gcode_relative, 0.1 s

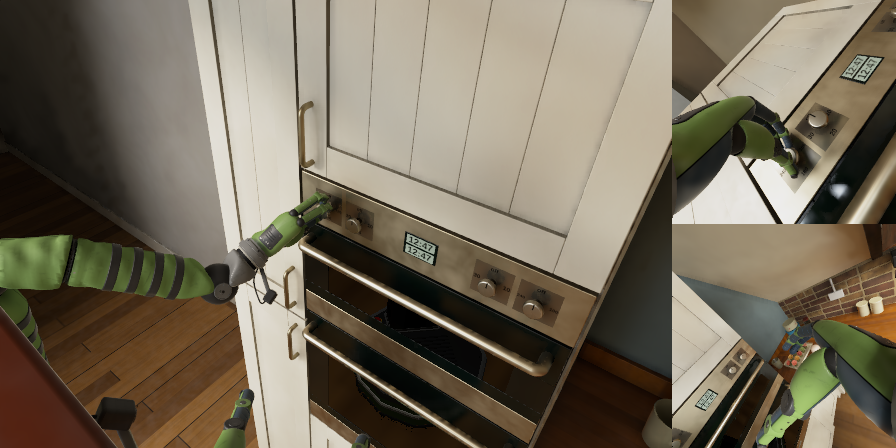R 541 -44 1634, 49 76 -43, 84 -54 0, 118, tips 15 -28 141, 23 110 144, 6 110 144. L 607 484 1535, 68 72 -13, -40 22 -89, 24, tips 15 -20 147, 23 -59 143, 5 -60 143. Camera 542 -335 2107, 10 80 -59, 99 -11 1

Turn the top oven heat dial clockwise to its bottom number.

T1 G91 G1 X0.0 Y-0.1 Z0.0
T2 G91 G1 X0.1 Y-0.3 Z-0.9 A6.2 B6.1 C0.4 S9.2
T2 M100 (thumb) -0.7 -1.0 -1.0
T2 M100 (index) 0.8 0.9 -1.0
